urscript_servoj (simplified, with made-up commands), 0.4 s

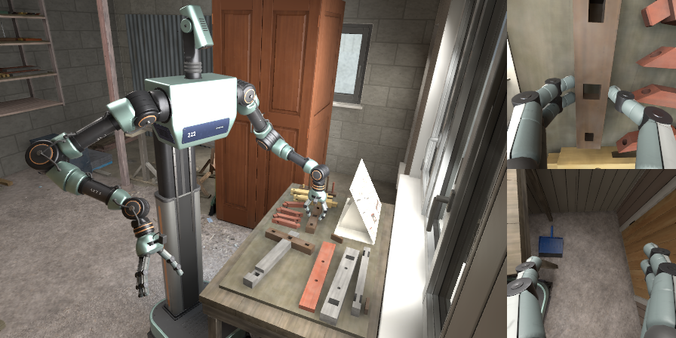R joints -43 62 127 10 -45 127, 378 -388 200, 60 -5 -80, 21 -95 22, 126, tips 0 -75 146, 12 74 147, -12 74 147. L joints -8 38 80 39 -74 17, 358 486 51, 0 0 -100, -92 -39 0, 40, tips 0 29 146, 12 -27 147, -12 -28 147. Torso joints 879. Base. Camera 1101 -767 915, -63 67 -40, 72 69 3
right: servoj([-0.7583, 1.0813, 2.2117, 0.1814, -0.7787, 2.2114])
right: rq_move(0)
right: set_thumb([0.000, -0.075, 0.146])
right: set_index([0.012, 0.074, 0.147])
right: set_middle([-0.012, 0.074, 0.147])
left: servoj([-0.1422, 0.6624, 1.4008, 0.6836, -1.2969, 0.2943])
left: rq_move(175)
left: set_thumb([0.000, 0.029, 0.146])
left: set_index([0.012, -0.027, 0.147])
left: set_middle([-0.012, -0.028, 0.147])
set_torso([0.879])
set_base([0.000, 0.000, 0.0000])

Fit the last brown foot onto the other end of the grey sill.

right: servoj([-0.7601, 1.0836, 2.2117, 0.1797, -0.7772, 2.2151])
left: servoj([-0.1634, 0.6938, 1.4555, 0.7084, -1.3208, 0.3266])
left: rq_move(212)
left: set_thumb([0.000, -0.003, 0.132])
left: set_index([0.012, -0.002, 0.138])
left: set_middle([-0.012, -0.004, 0.139])
set_base([0.000, 0.000, -0.0003])
